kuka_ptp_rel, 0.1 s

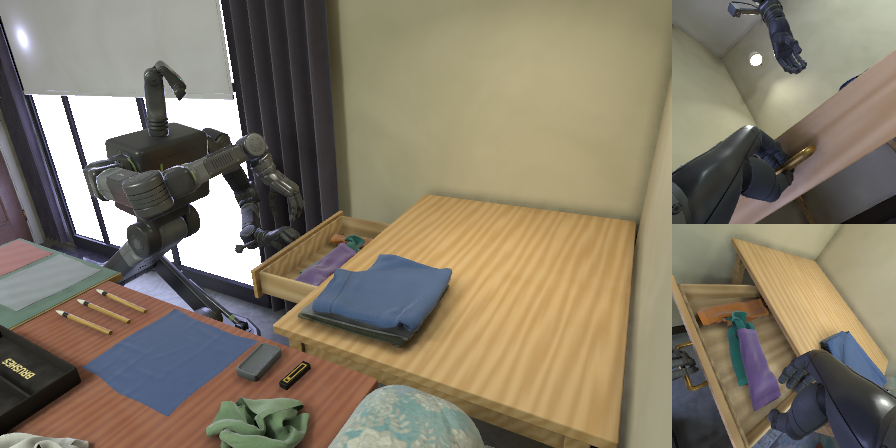R joints 104 19 -81 95 -106 81 -132, 521 24 906, -15 -8 -99, 87 47 -17, 38, tips 15 20 124, 21 73 125, 4 73 125, -13 74 122, -28 76 109. L joints -3 36 -43 115 -93 -51 109, 434 168 697, 87 -1 -49, -49 0 -87, 0, tips 15 -41 123, 22 -49 123, 4 -46 123, -12 -44 120, -28 -52 109. Torso joints 172. Base. Camera 1342 -968 1413, -50 77 -40, 85 52 -7

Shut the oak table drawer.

R: GRIP(37.8)
SET_base({forward 2.4, left 0.0, turn_left -0.05})
